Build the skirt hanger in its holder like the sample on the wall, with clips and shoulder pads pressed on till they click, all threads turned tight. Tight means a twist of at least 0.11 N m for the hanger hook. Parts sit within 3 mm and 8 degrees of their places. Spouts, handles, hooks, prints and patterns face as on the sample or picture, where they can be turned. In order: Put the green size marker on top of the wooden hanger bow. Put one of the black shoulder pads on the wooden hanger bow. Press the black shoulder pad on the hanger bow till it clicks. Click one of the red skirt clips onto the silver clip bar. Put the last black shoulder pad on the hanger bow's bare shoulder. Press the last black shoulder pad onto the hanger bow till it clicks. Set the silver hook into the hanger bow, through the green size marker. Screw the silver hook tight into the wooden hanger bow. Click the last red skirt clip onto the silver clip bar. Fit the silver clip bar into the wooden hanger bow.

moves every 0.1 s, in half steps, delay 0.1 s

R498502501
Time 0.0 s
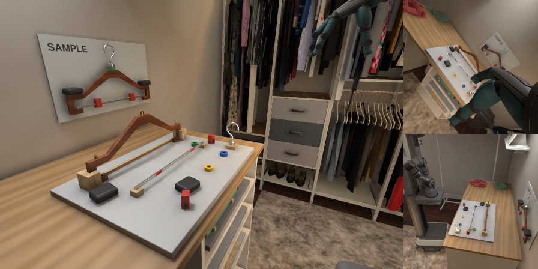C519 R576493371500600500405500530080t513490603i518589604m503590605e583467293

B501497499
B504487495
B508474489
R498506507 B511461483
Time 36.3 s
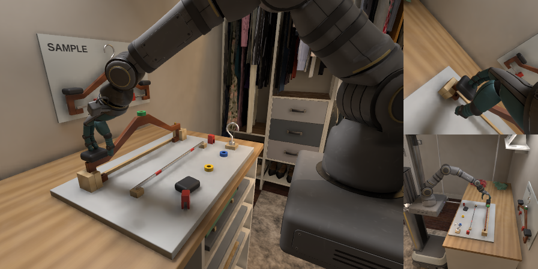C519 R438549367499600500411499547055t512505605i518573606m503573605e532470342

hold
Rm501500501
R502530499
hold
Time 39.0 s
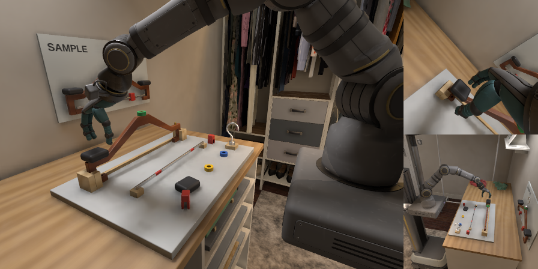C519 R438542367500600500411500547055t512505605i518573605m504574605e536469345

R487502475 B500487500
R490502478 B500490500
R494502485 B500493500
hold
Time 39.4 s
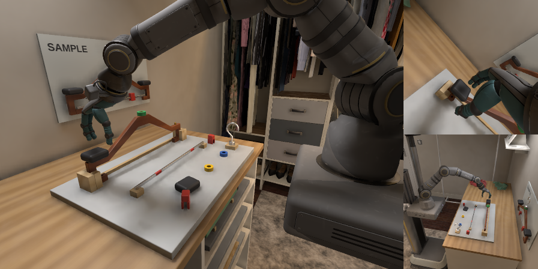C519 R438542367500600500411500546055t512505605i518573605m504574605e536471348

R497502497
hold
hold
hold
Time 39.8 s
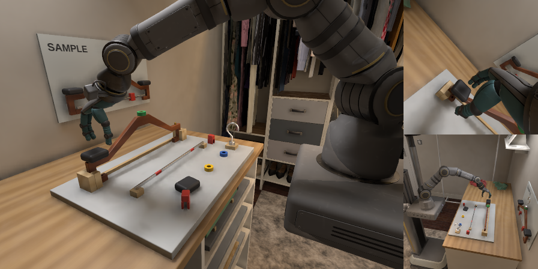C519 R438542367500600500411500546055t512505605i518573605m504574605e537472348

R519506495500496500500t500501500i500499500m500499500
R540510487500490500500t500506500i500493500m500493500
R568514477500482500500t500512500i500488500m500488500
R591520469500476500500m500489500
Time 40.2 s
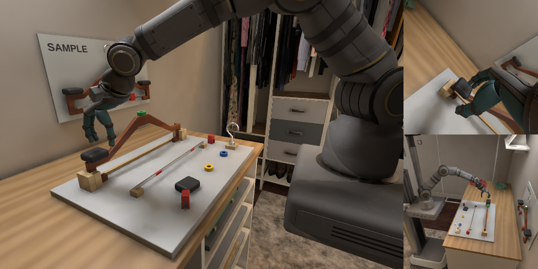C519 R441543365500600500410500544049t512508605i518570605m504570605e538470348

R606524464500472500500t500503500i500498500m500499500
R614526460500470500500t500499500i500499500m499499500
R617526459499470498500t500499500
R617528459499470498500t501504499i500496499m500497499
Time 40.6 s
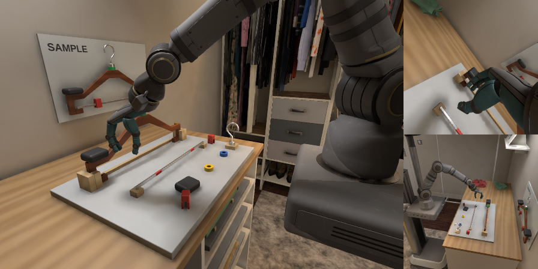C519 R459546359499600500404499529037t512514605i518563605m504564605e550460348

R617528459499470498500t500502500i500498500m500498500
R615528460499470498500t500502500m500499500
R612530461499470498500t500505500i500497500m500498500
R604534463499470498500t500501500i499500500m500499500
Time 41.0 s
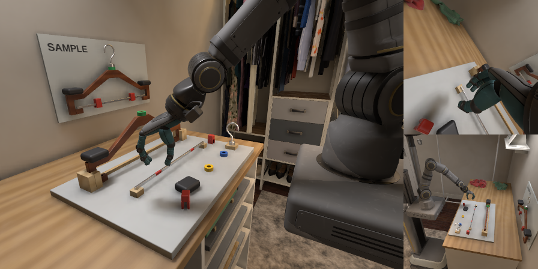C519 R478550352499600500401499511033t513516604i518561605m503562605e562454350

R577538472499476498500t500505499i500497499m500498499
R550538480499482498500t500499500i500501500m500499500
R524528489499490498500
Rm500500501
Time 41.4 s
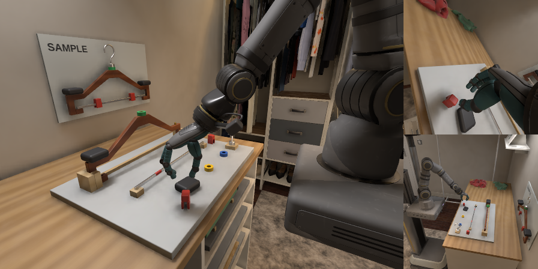C519 R491556348500600500400500497028t513519604i518559605m503560605e569451352

Rt500499500
hold
hold
hold
R500504500
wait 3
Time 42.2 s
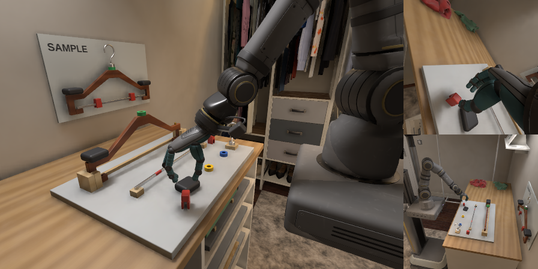C519 R492557348500600500400500496030t513518604i518560605m503560606e568451353

hold
R499506498
hold
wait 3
R499518498500502500500
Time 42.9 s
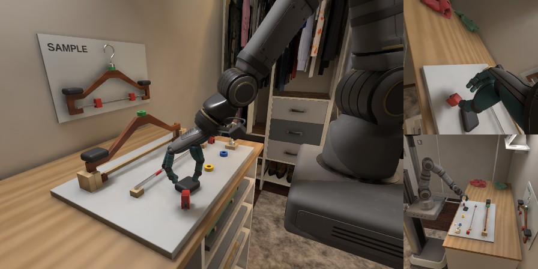C519 R492557347500600500400500496030t513518604i518560605m503560606e568451352

R499532498500504500500
R499546496500506500500
R499548498
R500546500
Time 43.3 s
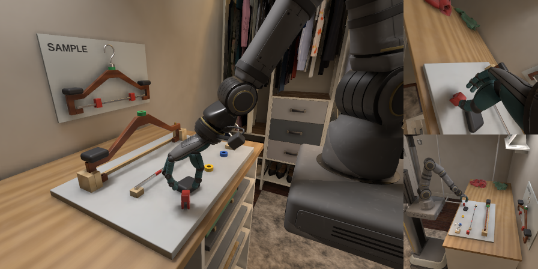C519 R492562347500600500400500499030t513518604i518560605m503560606e565453350

R501540502
R501528502
hold
R499506502
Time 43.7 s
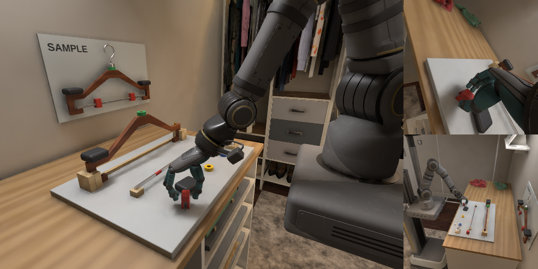C519 R492568347500600500400500499030t513518604i518560605m503560606e559455347

Rt500502500i500498500m500497499
Rt500505500i500496500m500494499
Rm500495500
Rt500504500i500496500m500496500
Rt500504500i500496500m500496500
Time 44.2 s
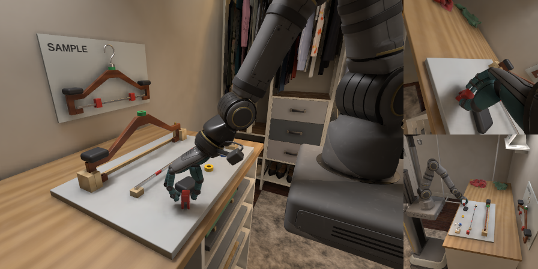C519 R492568347500600500400500499023t513521604i518557605m503556605e558455347

Ri500496500m500495500
Rt500503500i500496500
Rt500499500i500496500m500495500
Rt499500500i500499500m500499500
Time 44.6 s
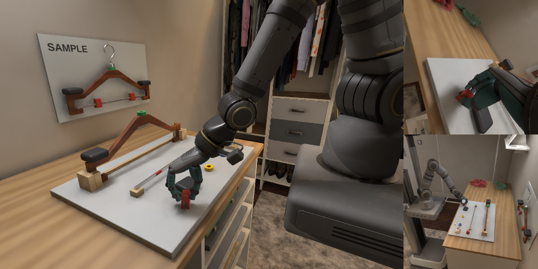C519 R492568347500600500400500499016t513524604i518553605m503552605e558455347

Rt500505499i500498499m500499499
Rt501510498i500497499m500499499
Rt501513496i499495498m500497498
Rt501511497
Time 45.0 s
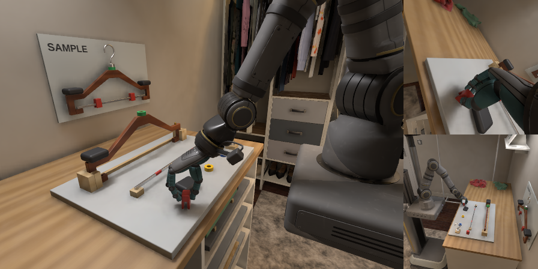C519 R492568347500600500400500499015t513524604i518552605m503551605e558455347

Ri499493498m500495498
Ri500493498
hold
hold
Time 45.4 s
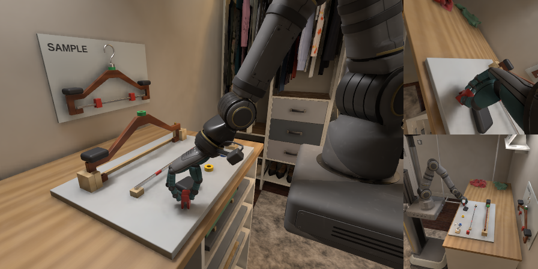C519 R492568347500600500400500499013t513526604i517552605m503551605e558455347

hold
hold
R499502502
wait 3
R497482505500502500500
R489464513500506500500
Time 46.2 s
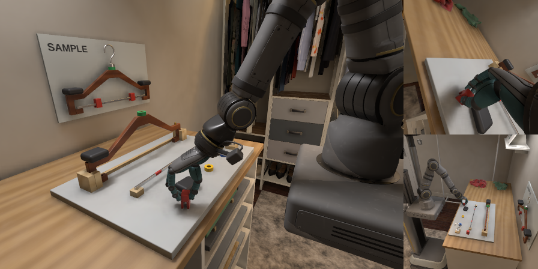C519 R491568347500600500400500499013t513526604i518552605m503551605e558455347

R469454538501518502500
R450458566500530500500
R429464590500540500500
R419466603500546500500
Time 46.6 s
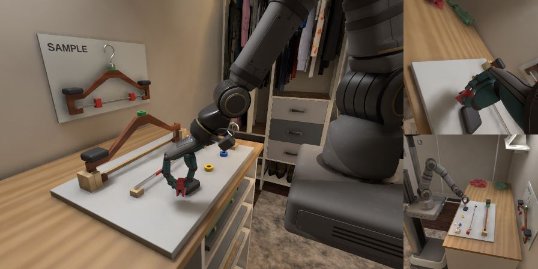C519 R487561352500600500400500507013t513526604i518552605m503551605e561454348

R413468607500548500500
R418470601501546502500
R434480583501538502500
R454492558501530502500
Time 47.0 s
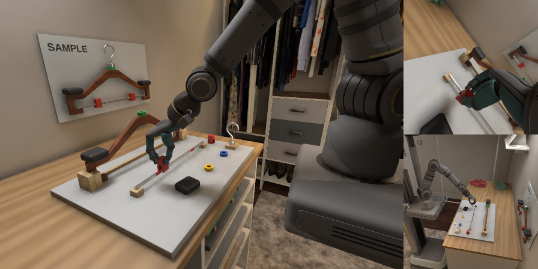C519 R473555368500600500406500534013t513526604i518552605m503551605e555457348

R476502532t499510497m501496499
hold
hold
hold
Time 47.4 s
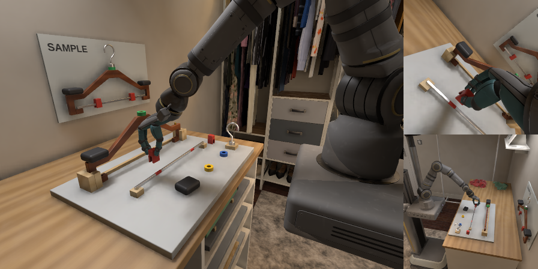C519 R467554376500600500411500546013t512526604i518552605m503552605e550460346

R501502502
hold
hold
R506516500502498499500
R512530499501496498500
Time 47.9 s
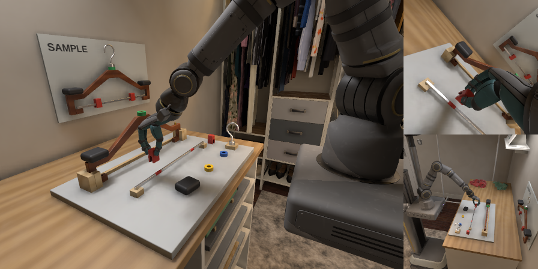C519 R467554376499600500411499546013t512526604i518552605m504552606e550460346

R514542498t501510498m500494498
R510542499500496500500
R506536498
R502526499
